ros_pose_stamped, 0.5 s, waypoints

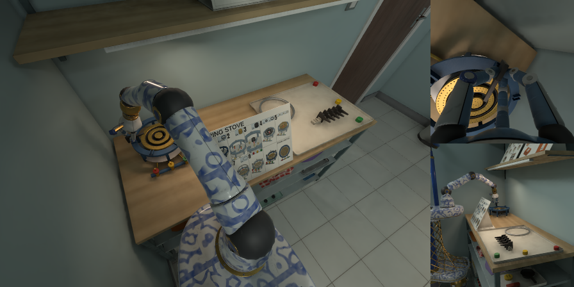R 686 218 938, 20 30 -93, 98 1 21, 2, tips 0 -14 146, 5 5 145, -5 5 146. Base. Camera 7 117 1600, 55 -28 -79, -46 -89 0
pose: {position: {x: 0.6860, y: 0.2183, z: 0.9376}, orientation: {x: -0.682, y: -0.708, z: -0.178, w: 0.034}}
gripper: {position: 0.0024}
thumb: {thumb_x: 0.0000, thumb_y: -0.0136, thumb_z: 0.1465}
index: {index_x: 0.0053, index_y: 0.0046, index_z: 0.1454}
middle: {middle_x: -0.0052, middle_y: 0.0047, middle_z: 0.1459}
base: {forward: 0.0000, left: 0.0000, turn_left: 0.000}

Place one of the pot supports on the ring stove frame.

pose: {position: {x: 0.6865, y: 0.2186, z: 0.9307}, orientation: {x: -0.682, y: -0.708, z: -0.178, w: 0.034}}
gripper: {position: 0.0125}
thumb: {thumb_x: 0.0000, thumb_y: 0.0063, thumb_z: 0.1349}
index: {index_x: -0.0155, index_y: -0.0091, index_z: 0.1288}
middle: {middle_x: 0.0159, middle_y: -0.0098, middle_z: 0.1278}
base: {forward: 0.0000, left: 0.0002, turn_left: 0.000}
